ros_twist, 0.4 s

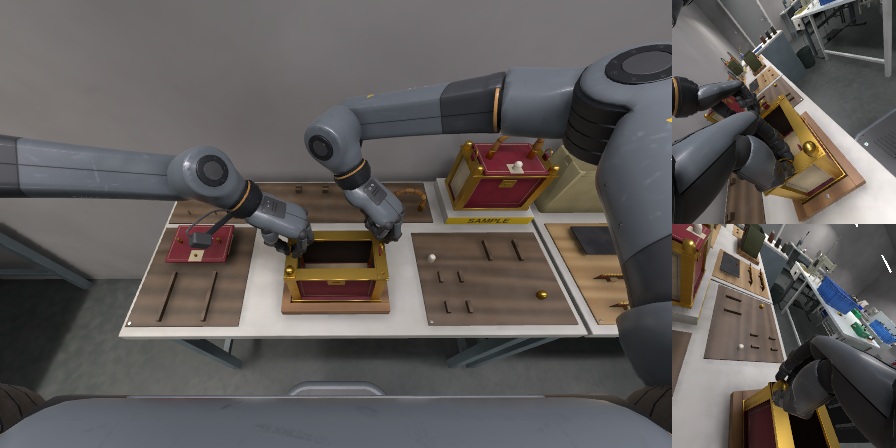R 442 -89 929, 0 0 -100, -58 -81 0, 11, tips 17 33 123, 25 61 124, 6 60 123, -14 43 56. L 393 88 927, 0 0 -100, 0 100 0, 0, tips 17 -38 123, 24 -53 124, 6 -53 124, -14 -43 56. Base. Head 0 55. Camera 122 0 1405, 57 0 -82, 0 -100 0

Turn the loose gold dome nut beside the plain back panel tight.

right_twist: {linear: {x: 0.000, y: 0.000, z: 0.002}, angular: {x: 0.02, y: -0.01, z: 0.15}}
right_gripper: {position: 0.012}
right_thumb: {thumb_x: -0.007, thumb_y: -0.049, thumb_z: 0.016}
right_index: {index_x: 0.002, index_y: 0.026, index_z: 0.008}
right_middle: {middle_x: 0.000, middle_y: 0.019, middle_z: 0.007}
right_ring: {ring_x: 0.000, ring_y: 0.000, ring_z: 0.000}
left_twist: {linear: {x: 0.000, y: 0.000, z: 0.000}, angular: {x: 0.00, y: 0.00, z: 0.00}}
left_gripper: {position: 0.000}
left_thumb: {thumb_x: 0.000, thumb_y: 0.000, thumb_z: 0.000}
left_index: {index_x: 0.000, index_y: 0.000, index_z: 0.000}
left_middle: {middle_x: 0.000, middle_y: 0.000, middle_z: 0.000}
left_ring: {ring_x: 0.000, ring_y: 0.000, ring_z: 0.000}
cmd_vel: {linear: {x: 0.000, y: 0.000}, angular: {z: 0.000}}
head: {pan: 0.00, tilt: 0.00}
